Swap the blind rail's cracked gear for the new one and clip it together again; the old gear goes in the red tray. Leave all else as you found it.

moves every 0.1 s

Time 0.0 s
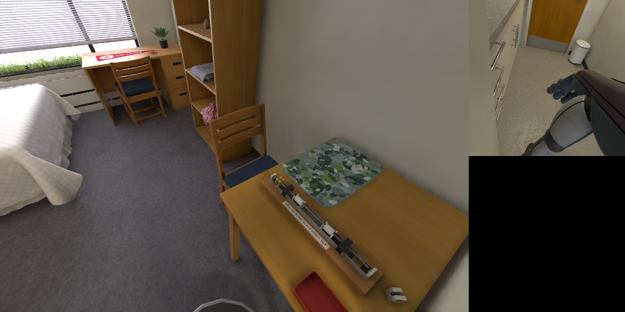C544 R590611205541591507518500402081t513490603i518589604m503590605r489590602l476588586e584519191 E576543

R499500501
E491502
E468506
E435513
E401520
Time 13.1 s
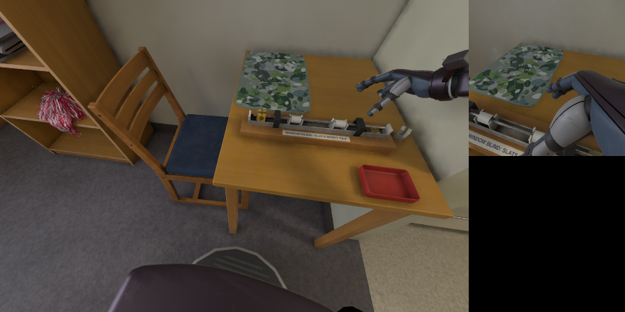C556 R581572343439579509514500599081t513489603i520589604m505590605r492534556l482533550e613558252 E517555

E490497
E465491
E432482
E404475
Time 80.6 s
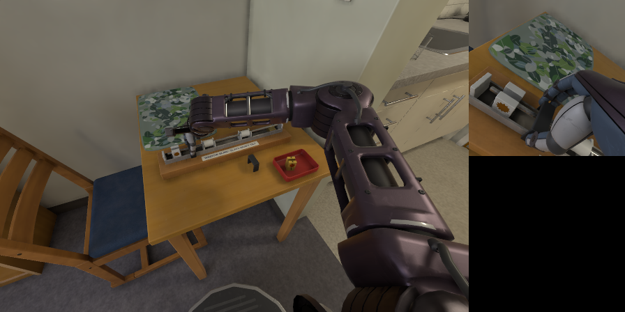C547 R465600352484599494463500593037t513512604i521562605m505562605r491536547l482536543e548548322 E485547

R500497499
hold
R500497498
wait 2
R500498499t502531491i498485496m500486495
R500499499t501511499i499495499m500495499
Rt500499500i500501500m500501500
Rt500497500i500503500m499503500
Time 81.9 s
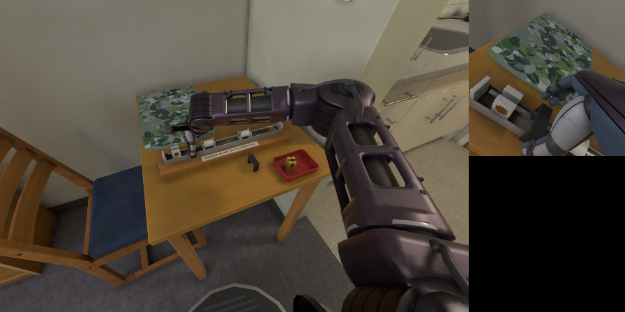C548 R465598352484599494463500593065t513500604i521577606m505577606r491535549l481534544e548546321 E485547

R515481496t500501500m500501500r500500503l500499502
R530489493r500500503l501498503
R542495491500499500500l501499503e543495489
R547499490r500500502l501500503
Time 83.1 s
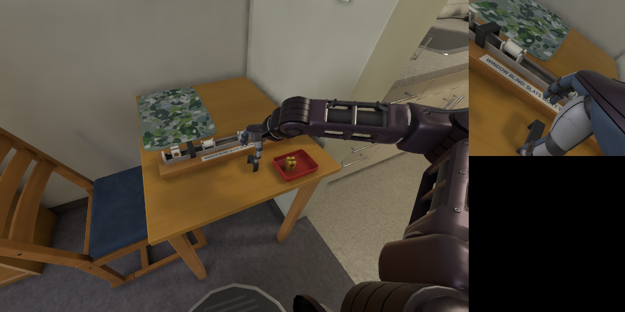C547 R511597344484599493460500592065t513501604i520578606m505578606r491534555l482533550e592548300 E485547

R508507498
hold
R499500499
hold
hold
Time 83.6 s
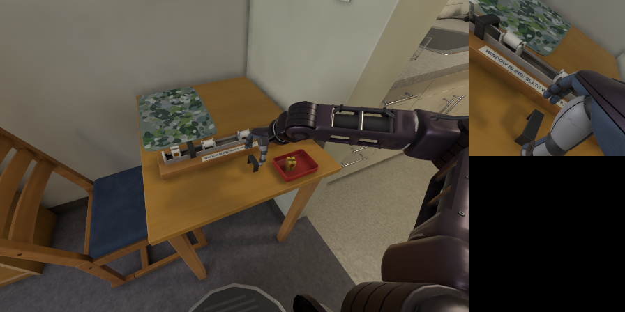C547 R515599343484598493459500591065t513501604i520578606m505578606r491534555l482533550e594549299 E485547

R499507500500499499500t500506500i500496500m500495500
R499514501
R499518501t499506500i500496500m500495500
R499516500t499506500i500496500m500495500
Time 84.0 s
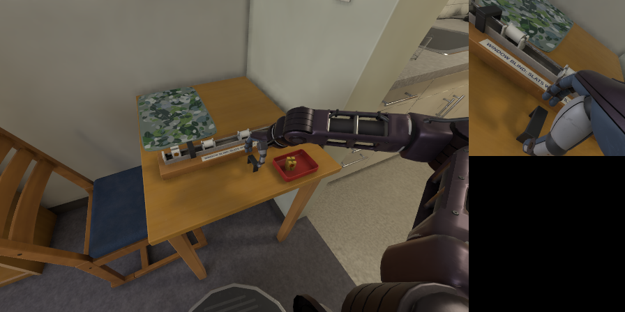C547 R515604344485599493458500591055t513506604i520574606m505573606r491534555l482533550e593551299 E485547

R499512499t500505500i500496500m500495500
R499508499t500505500i500496500m500495500
Rt500505500i500496500m500495500
Ri500496500m500495500
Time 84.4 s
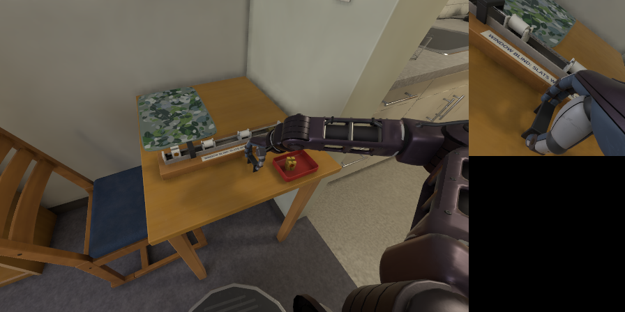C547 R515607344485599493458500591044t513512604i520569606m505567606r491534555l482533550e593553300 E485547

Rt500504500i500495500m500494500
Rt500499500i500495500m500500499
R500495499i500495500
R500489500t500508499i500497499m500495498
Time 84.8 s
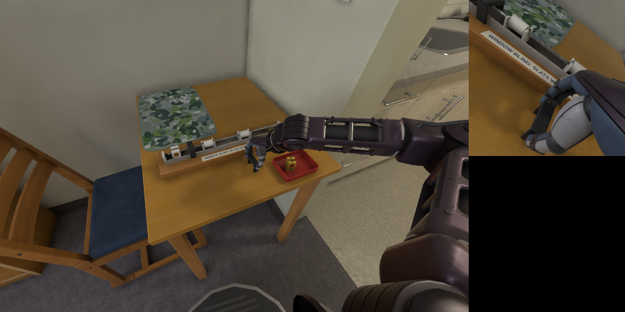C547 R515607344485599493458500591042t512511604i520565606m505566605r491534555l482533550e593553300 E485547

R500479504501500501500t502524495i499491498m500488497r500500498l500500498
R502471510503500501500t504537488i499485496m499482495
R506467524504501501500t504539486i498482496m499481494r500500497
R509468539504501502500i498481495m499480493l501500498e497487502
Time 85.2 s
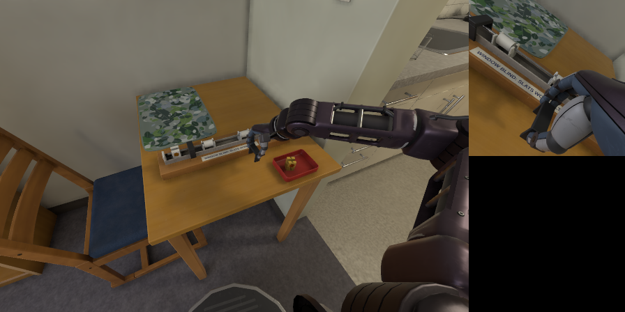C547 R516597349484599496459497591038t513514604i520564605m505564605r491534553l482533548e594550299 E485547

R511475550505501502500r500500498
R512482553505502502500r500500498l501501498
R511493546505502502500r500500498l500500498
R508502535
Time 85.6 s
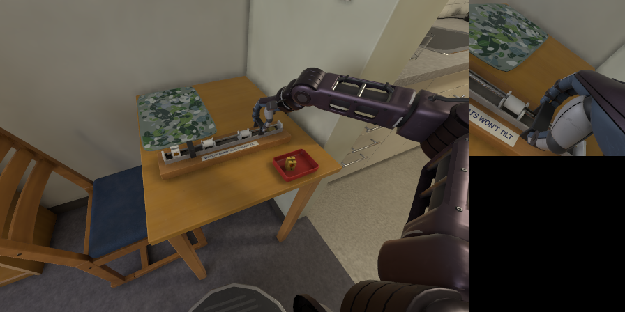C547 R520589367481598501461491591037t513514604i519564605m504564605r491534551l482534546e589547302 E485547

R505509519r500500498l500500498
R501512507502500500500
R500510500
R500507498t503538486r500501498l500501499
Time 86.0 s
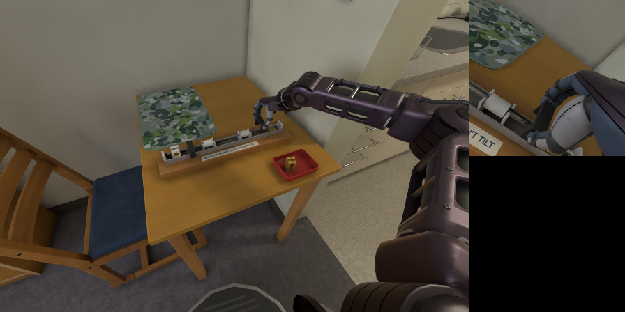C548 R522593374480598504461488591037t513514604i519564605m504564605r492533549l482534544e588549304 E485547

hold
hold
hold
R498500499501500497500
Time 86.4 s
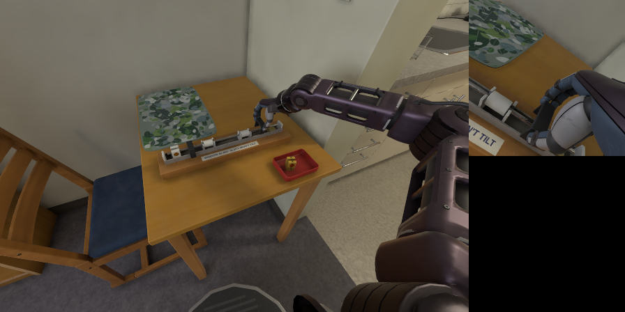C547 R522594374480598505461488591037t513514604i519564605m504564605r492534548l482535543e588549304 E485547

R498501499502500494500
R498503499502499495500
R499505499
R499504500499500499500
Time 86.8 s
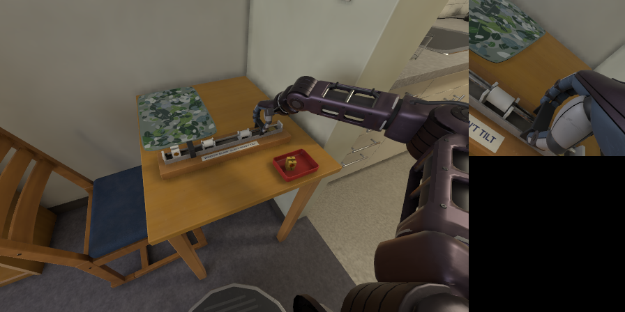C547 R522595374485599506460488591037t513514604i519564605m504564605r492534548l482535543e587549305 E485547

R498502502498500499500
R497502503495500498500
R498504502493500497500
R498506502493500497500e490494507
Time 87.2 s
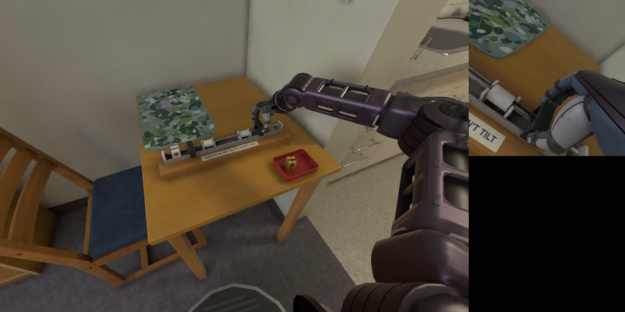C547 R521597375488599500459495591037t513514604i519564605m504564605r492534548l482535543e584549307 E485547

R499508501495500497500e492498506
R499509500e496501503
R499512499
R500512499500500500500
